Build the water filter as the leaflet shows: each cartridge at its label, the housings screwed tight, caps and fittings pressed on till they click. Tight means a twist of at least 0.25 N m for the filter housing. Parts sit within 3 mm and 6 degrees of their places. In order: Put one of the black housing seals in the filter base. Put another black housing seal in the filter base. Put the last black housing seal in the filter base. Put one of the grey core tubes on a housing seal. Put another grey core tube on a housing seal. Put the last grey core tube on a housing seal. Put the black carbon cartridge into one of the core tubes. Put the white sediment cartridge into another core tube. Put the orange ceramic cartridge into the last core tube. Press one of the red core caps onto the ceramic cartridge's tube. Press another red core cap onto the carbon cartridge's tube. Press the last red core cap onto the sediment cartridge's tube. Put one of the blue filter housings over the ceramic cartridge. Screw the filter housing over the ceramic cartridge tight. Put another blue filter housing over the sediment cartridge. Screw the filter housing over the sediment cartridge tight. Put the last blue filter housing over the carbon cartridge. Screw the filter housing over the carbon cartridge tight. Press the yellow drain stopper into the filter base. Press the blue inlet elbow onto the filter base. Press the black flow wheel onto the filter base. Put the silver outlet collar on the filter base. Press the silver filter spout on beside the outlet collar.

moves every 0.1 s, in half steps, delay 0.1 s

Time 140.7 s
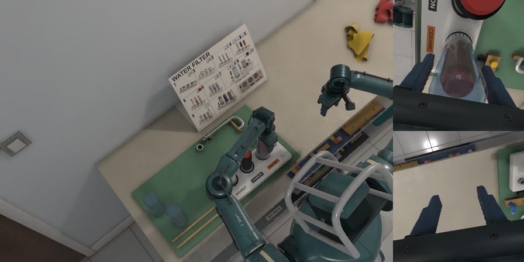C561 R582834445501600500422501438054e651802426 L519856424500600501432500574071e478800360

L500500500500392500500
L500500498500392498500e498492498
L500500500500392498500
L500500500500392500500
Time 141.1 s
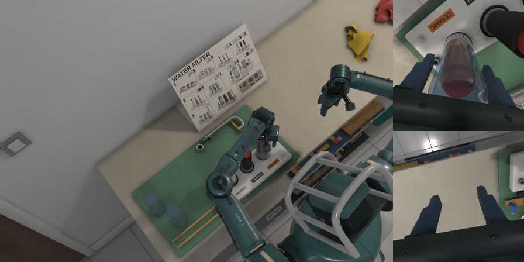C561 R582834445501600500422501438054e651802426 L519856424501600501400501505071e478798360

L502500500498392500500
L500500500500392500500e502490500
L500500500500392500500
L500500500500394500500
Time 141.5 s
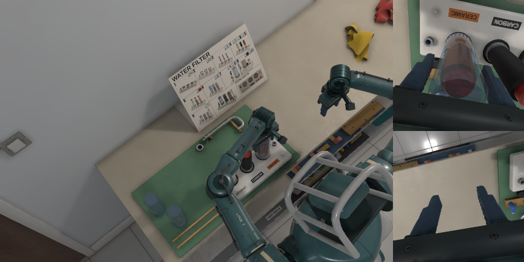C561 R582834445501600500422501438054e651802426 L519856424500600501425501434071e479797360

L500500500500392498500e502490500
L500500500500392498500
L500498500500392500500
L500500500500392500500e504488500
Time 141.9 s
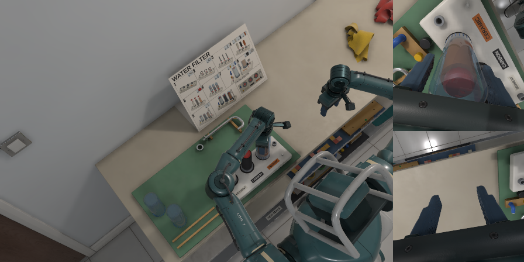C561 R582834445501600500422501438054e651802426 L519856424501600501492501400071e479795360

L500500500500392500500
L500500500500400500500
L500500500500436500500
L500500502500474500500
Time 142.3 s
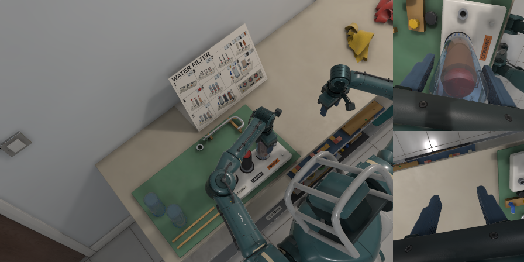C561 R582834445501600500422501438054e651802426 L519856424501600501560500420071e479793360

hold
hold
L500500498500502500460
L500500498500500500460
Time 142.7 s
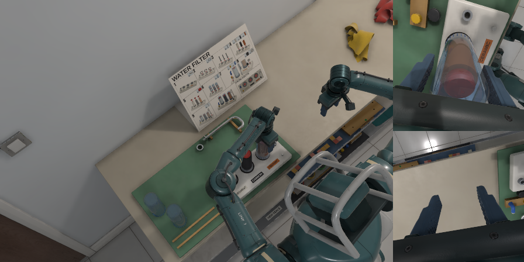C561 R582834445501600500422501438054e651802426 L519856424501600501564500423071e480793360

L500500500500500500460
L500500502500500500460
L500500500500500500490
L500500500500500500490
L500500500500508500490
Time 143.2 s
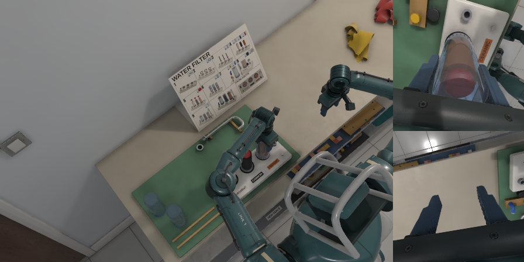C561 R582834445501600500422501438054e651802426 L519856424501600501564500423058e479793360

L500500500500544500500e500498500
L500500500500582500500
L500500500500604500500
L500500500500608500500
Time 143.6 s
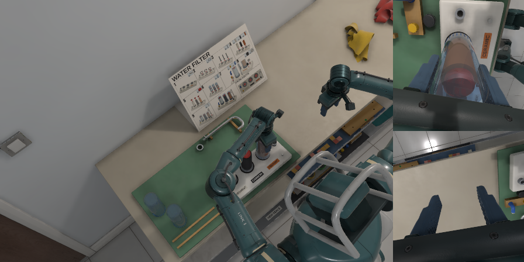C561 R582834445501600500422501438054e651802426 L519856424501600501539500408058e479793360

L500500500500608500500e498504498
L500500500500606500500
L500500500500608500500
L500500498500608500500
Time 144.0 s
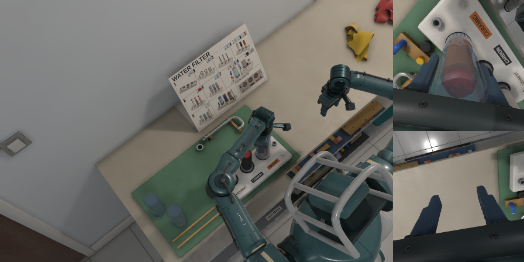C561 R582834445501600500422501438054e651802426 L519856424501600500464501407058e479795360

L500500498502608500500e496506500
L500500498502608500500
L500500498502608500500
L500500498502608500500e496508500
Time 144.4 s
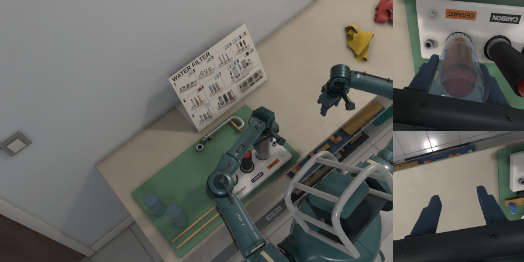C561 R582834445501600500422501438054e651802426 L519856424501600500409501458058e479797360

L500500498502608500500
L498500498502608500500
L498500498502608500500e496506500
L498500498502608500500
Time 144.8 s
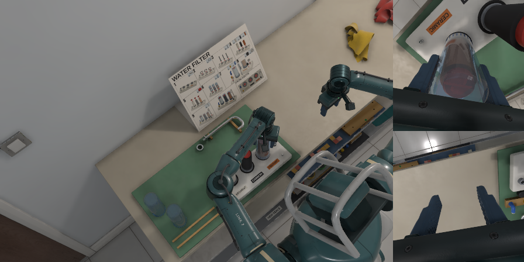C561 R582834445501600500422501438054e651802426 L519856424500600500406500534058e478799361

L498500498502608500500e496500498
L498500498502608498500
L498500498502608498500
L498500500502608498500e496506500
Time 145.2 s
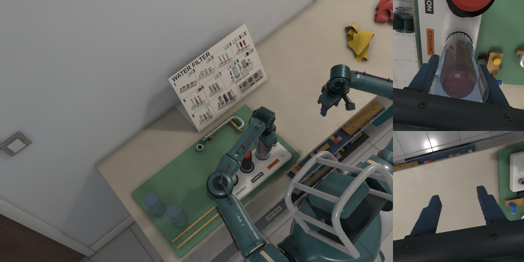C561 R582834445501600500422501438054e651802426 L519856424500600500456500590058e478800361

L498500500500608498500
L498500500500606498500
L498500500500606498500e498502500
L498500500500608498500
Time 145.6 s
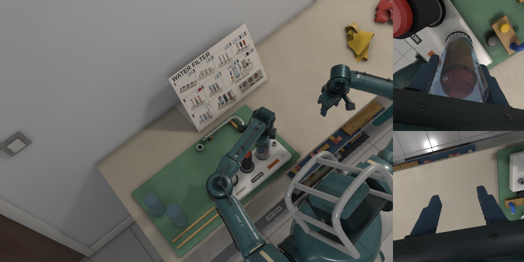C561 R582834445501600500422501438054e651802426 L519857424500600501531499595058e478802361

L498500500500608498500
L498500500500608498500
L498500502500608498500e498500498
L498500502500608500500
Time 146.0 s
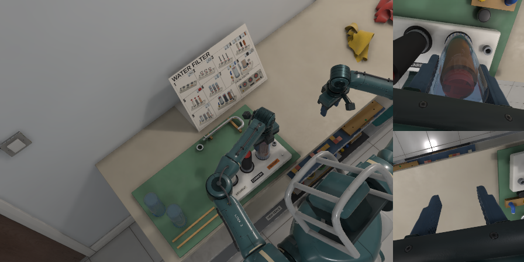C561 R582834445501600500422501438054e651802426 L519857424500600501589499546058e478803361

L500500502500608500500
L500500502500602500500
L500500502500566500500
hold
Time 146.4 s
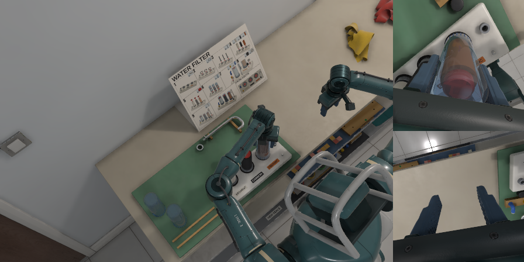C561 R582834445501600500422501438054e651802426 L519857424500600501596500472058e478803360

hold
hold
L500500502500500500513
hold
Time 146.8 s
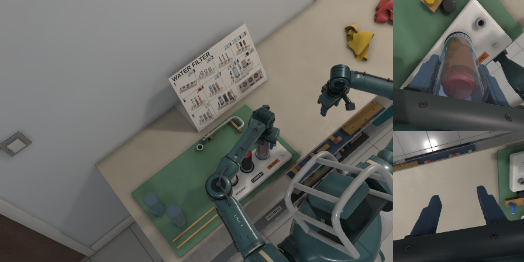C561 R582834445501600500422501438054e651802426 L519857424501600501592500462058e478804361

hold
hold
L500500498500476500500e498494498
L500500500500436500500
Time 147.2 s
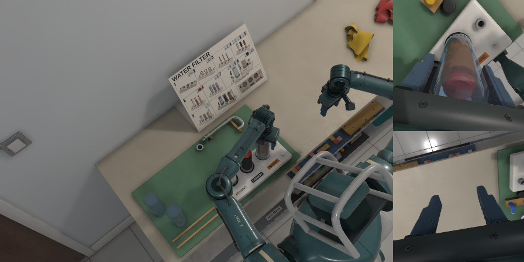C561 R582834445501600500422501438054e651802426 L519857424501600501593500463071e478804361

L500500500500406500500
L500500500500396498500e498494498
L500500500500394498500
L500500500500394500500
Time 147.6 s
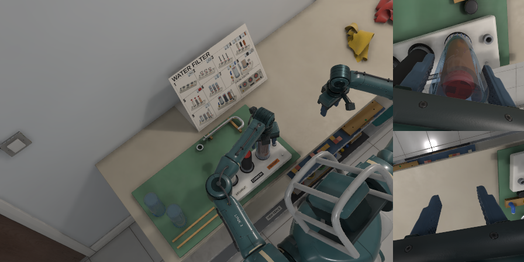C561 R582834445501600500422501438054e651802426 L519857424501600501596499527071e478803360

L500500500498394500500
L500500500498394500500e500492498
L500500500500394500500
L500500498500394500500
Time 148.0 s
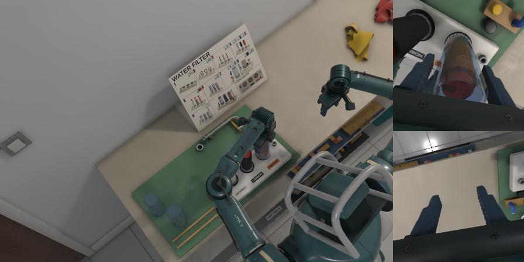C561 R582834445501600500422501438054e651802427 L519857424501600501551499586071e478802360

L500502498500394500500
L498500500500394500500e500494500
L500500500500394500500
L500498500500394500500e502490500
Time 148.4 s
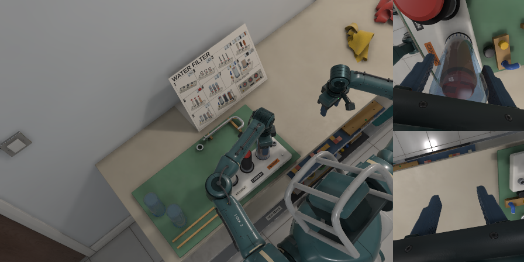C561 R582834445501600500422501438054e651802426 L518857424500600501478499597071e478801360

L502500500500394498500
L500500500500394498500
L500500500498394500500e502490498
L500500500498394500500
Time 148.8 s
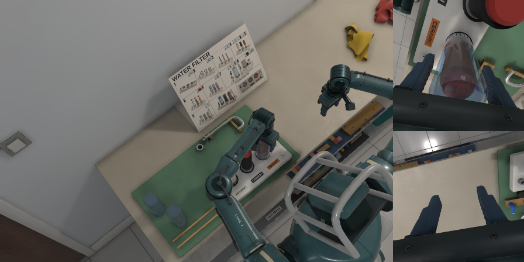C561 R582834445501600500422501438054e651802426 L519857424501600501417500555071e478800360

L502498500500394500500
L500500500500394500500
L498500500500394500500e500490498
L500500500500394500500
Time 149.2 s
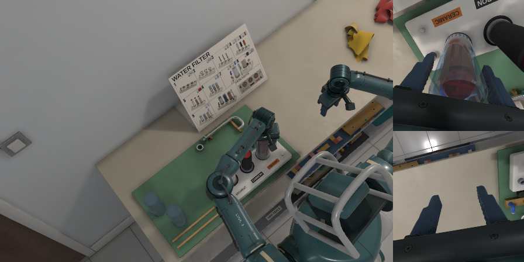C561 R582834445501600500422501438054e651802426 L519857424500600501402501483071e478799360

L500500500500394500500
L500500500500394498500e502494502
L500500500500416498500
L500500500500458500500
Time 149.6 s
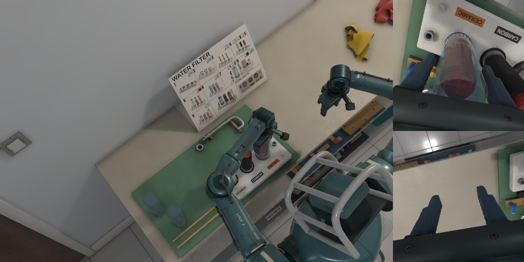C561 R582834445501600500422501438054e651802426 L519857424501600501440501420071e479797360

L500500500500488500500
hold
hold
L502500500500502500460
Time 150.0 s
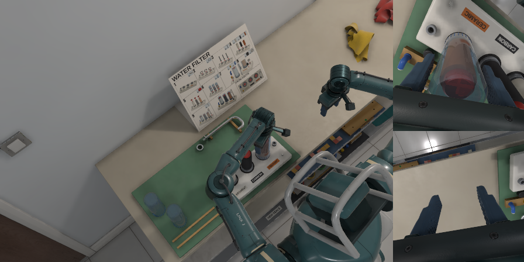C561 R582834445501600500422501438054e651802426 L519857424501600501449501414071e479797360

L502500500500502500460
L500500500500500500460
L500500500500500500460
L500500500500500500490
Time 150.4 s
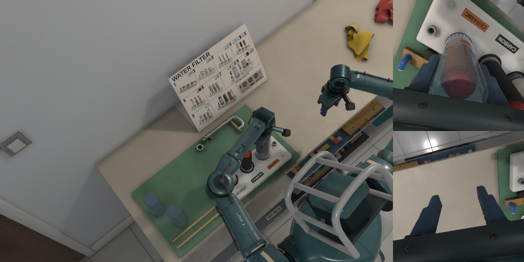C561 R582834445501600500422501438054e651802426 L519857424501600501448501414057e479797360

L500500500500500500490
L500500500500520500490
L500500500500556500500
L500500500500582500500e498502498
L498500500500590500500
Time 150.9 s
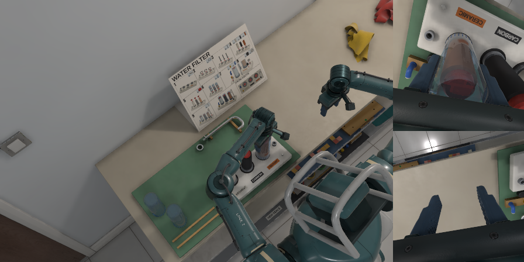C561 R582834445501600500422501438054e651802426 L519857424501600501429501430057e479797360

L498500500500592500500
L498500500500594500500
L498500500500594500500e498506500
L498500500500592500500
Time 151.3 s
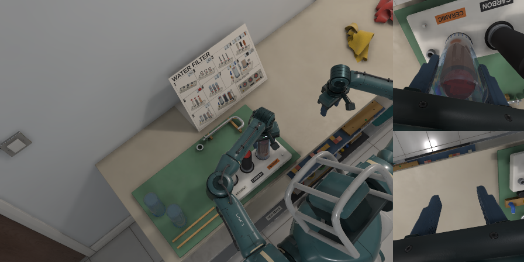C561 R582834445501600500422501438054e651802426 L519857424501600501401501489057e478799360

L498500500502592500500
L498500500502592500500e498502500
L498500500502574500500
L500500500502538500500
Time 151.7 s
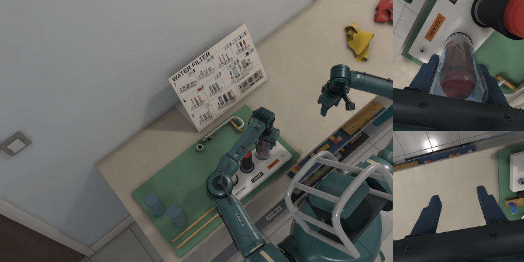C561 R582834445501600500422501438054e651802426 L519857424501600500414500551057e478800360

hold
hold
L498500500502506500513
hold
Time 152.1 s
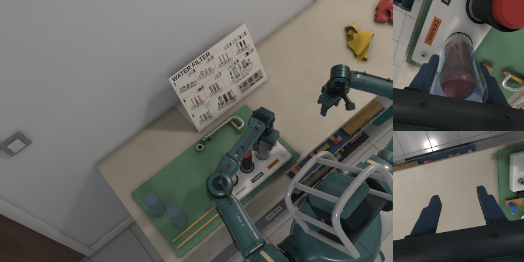C561 R582834445501600500422501438054e651802426 L519857424501600500418500557058e478800360

hold
L502500500
L502496500
L500474500
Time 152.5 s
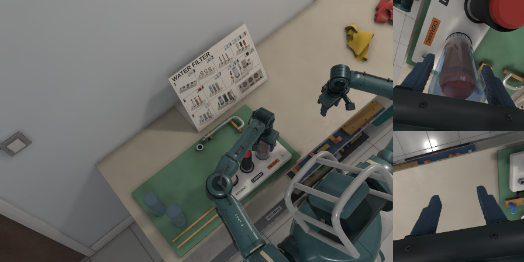C561 R582834445501600500422501438054e651802426 L519857424501600501419500559070e478800360

L500446500500496500500
L494416498500494500500
L488404494500492500500e500446490
L466422484500486500500
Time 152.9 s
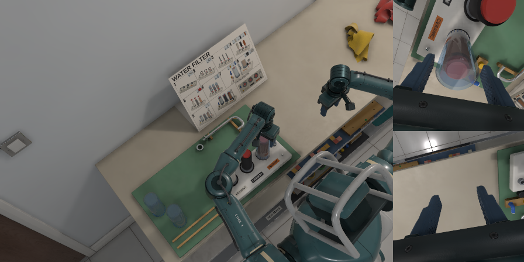C561 R582834445501600500422501438054e651802426 L518844424501600501418500557070e478795360

L444454473498478500500
L418486461498470500500
L403504453500466500500
L397512449500466500500e423502433
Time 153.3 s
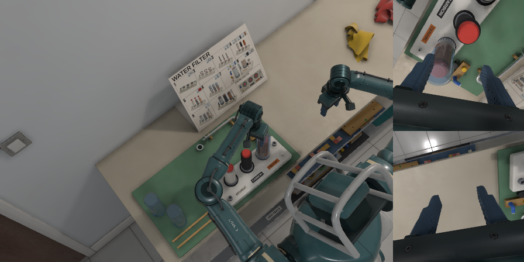C561 R582834445501600500422501438054e651802426 L505836417500600501409500542070e470789353

L397512449500466500500
L399510451498466500500
L397512451498466500500
L397512451498466500500
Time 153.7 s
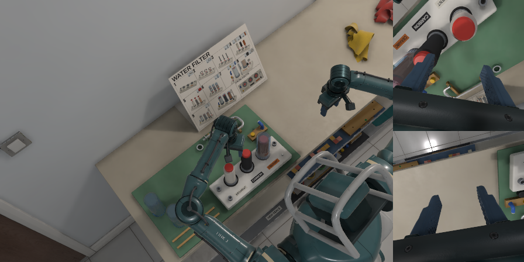C561 R582834445501600500422501438054e651802426 L484838407500600501402500519070e455790339

L397512449500466500500e457504429
L397510449500466500500
L397510451500466500500
L397512451498466500500
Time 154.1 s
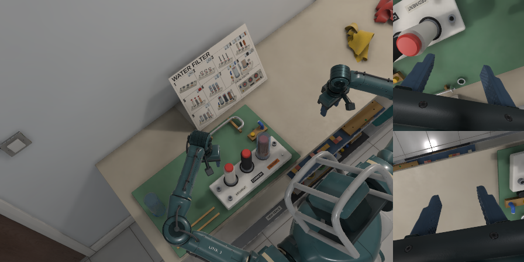C561 R582834445501600500422501438054e651802426 L462840396500600502400501494070e446792324

L397512449500466500500
L397510449500466502500e481508442
L397510449500466502500e487502448
L399512451500466500500e489506456
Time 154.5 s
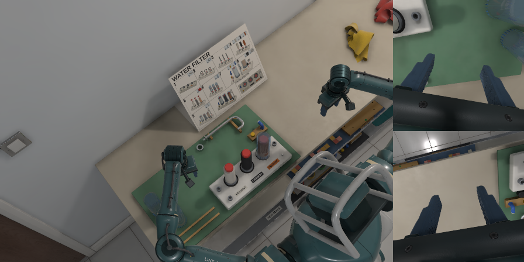C561 R582834445501600500422501438054e651802426 L440843386500600501405500470070e441795311

L399512451500466500500e490512462
L397510451500466500500e494506466
L401512453500466500500
L418508461500472502500
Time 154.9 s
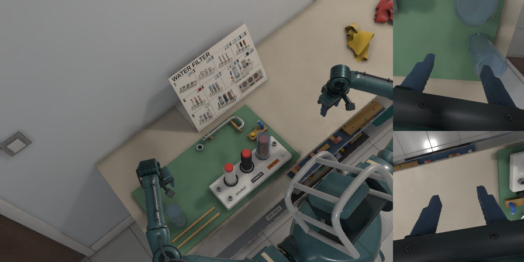C561 R582834445501600500422501438054e651802426 L419845375500600502415501447070e439796303

L440506469498480502500
L468502484
L488500496500496500500
hold
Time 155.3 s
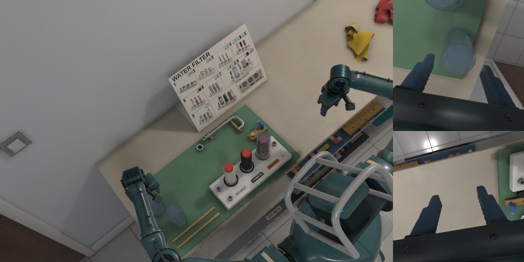C561 R582834445501600500422501438054e651802426 L408846370500600501422501437070e439797301

hold
hold
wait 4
L502522502
L502546502
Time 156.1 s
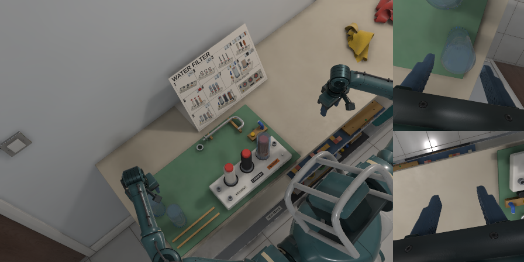C561 R582834445501600500422501438054e651802426 L408846370500600502422501437070e439797301

L500568500
L500574498
L500566500500500502500
L500552500e500510500
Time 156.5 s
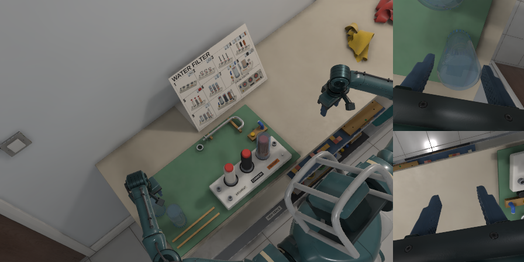C561 R582834445501600500422501438054e651802426 L409858370500600501422501437070e438803301

L500528500e500502500
L500510500
hold
hold
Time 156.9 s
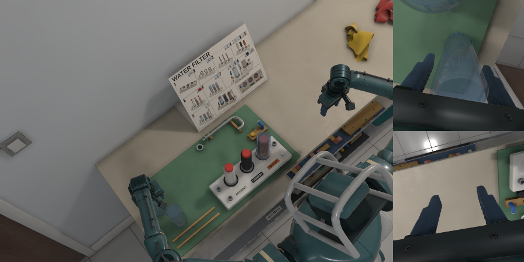C561 R582834445501600500422501438054e651802426 L409865370499600501422500437070e438804301

L500498500500502500460
L500498500500502500460
L500500500500500500460
L500500500500498500460
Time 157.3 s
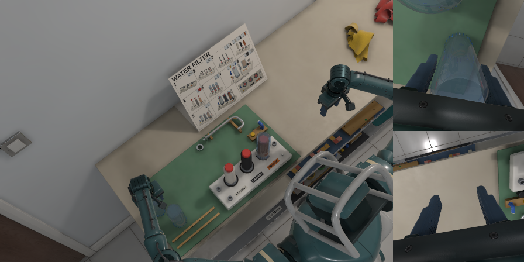C561 R582834445501600500422501438054e651802426 L408865370499600501422500438058e438804301

L502498502500498500490
L510482504500496500490
L522462508500490500490
L544446517500476500500
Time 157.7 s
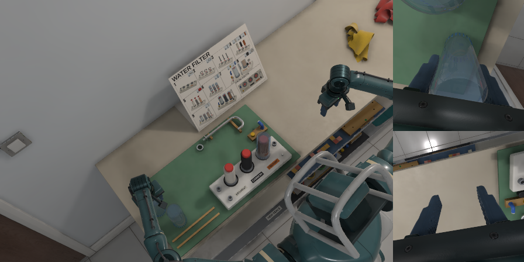C561 R582834445501600500422501438054e651802426 L409864371499600501423500436057e438804301

L564440523500466500500
L576440527500462500500
L578440527500460498500
L578440527500458498500e506470518
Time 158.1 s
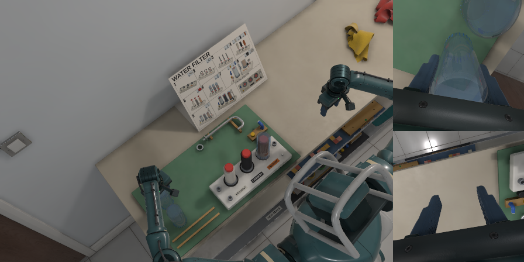C561 R582834445501600500422501438054e651802426 L421853375499600501438500421057e438799301

L578440525500458498500e508466520
L578440525500460500500e510466524
L578442525500460500500e512466530
L578440527500460500500
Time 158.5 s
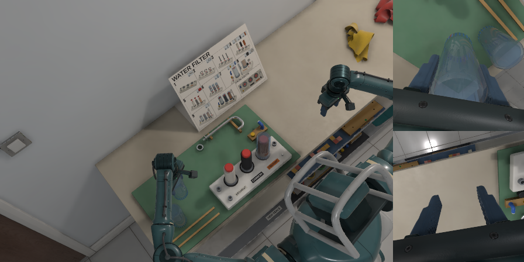C561 R582834445501600500422501438054e651802426 L437840380499600501464501407057e440793305

L578440527500460498500
L578440527500458498500
L576440527500458500500
L576440527500460500500
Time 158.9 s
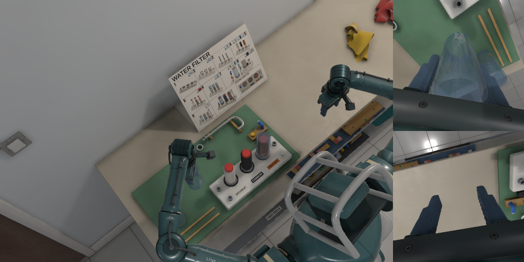C561 R582834445501600500422501438054e651802426 L453828386500600501492500400057e443786312

L578442527500460500500e530456538
L576442525500460500500e534454538
L572444525500458500500e536458536
L558460521500458498500e530470528
